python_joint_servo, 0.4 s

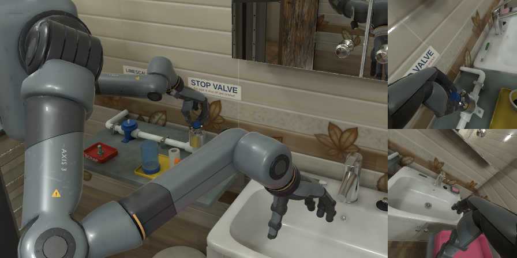R joints -32 35 15 131 38 -63 4, 389 -425 216, 1 1 -100, 100 0 1, 96, tips 17 -13 122, 29 106 123, 6 107 125, -18 107 121. L joints 13 36 -39 100 10 -58 44, 567 185 128, 0 2 -100, -100 8 0, 16, tips 16 -30 123, 25 -64 124, 6 -62 123, -14 -43 56. Torso joints 910. Base. Camera -158 -917 819, 48 74 -48, 82 -57 -5
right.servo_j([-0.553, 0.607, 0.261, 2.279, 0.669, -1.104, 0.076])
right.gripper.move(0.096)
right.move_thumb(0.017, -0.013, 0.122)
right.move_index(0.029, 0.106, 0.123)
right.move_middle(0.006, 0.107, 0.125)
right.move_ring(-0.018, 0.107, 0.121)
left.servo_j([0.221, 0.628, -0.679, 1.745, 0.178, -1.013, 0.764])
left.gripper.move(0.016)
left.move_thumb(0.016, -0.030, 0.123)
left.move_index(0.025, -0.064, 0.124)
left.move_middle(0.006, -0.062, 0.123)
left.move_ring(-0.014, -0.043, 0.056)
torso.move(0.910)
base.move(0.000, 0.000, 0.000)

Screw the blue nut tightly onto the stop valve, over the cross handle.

right.servo_j([-0.553, 0.607, 0.261, 2.278, 0.670, -1.104, 0.075])
left.servo_j([0.465, 0.916, -0.856, 1.694, 1.067, -0.727, -0.188])
left.gripper.move(0.001)
left.move_thumb(0.020, -0.046, 0.118)
left.move_index(0.024, -0.052, 0.121)
left.move_middle(0.006, -0.057, 0.122)
left.move_ring(-0.013, -0.042, 0.057)
base.move(0.000, 0.000, -0.001)
